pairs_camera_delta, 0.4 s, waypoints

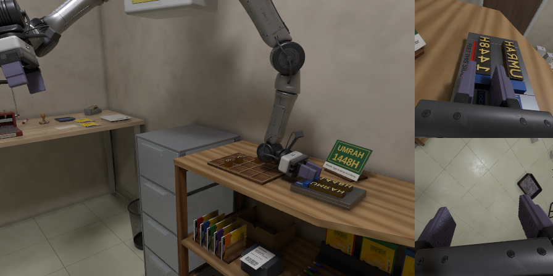R -441 -132 723, 30 95 5, 15 1 -99, 94. L 342 113 945, 68 37 -63, -72 18 -67, 25. Camera 1260, 0 -97 -26

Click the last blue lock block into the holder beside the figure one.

R: position x=+0 y=+0 z=+0 | L: position x=+4 y=+11 z=+0 rotation rx=+0.2 ry=-0.1 rz=+0.0 grip=-25
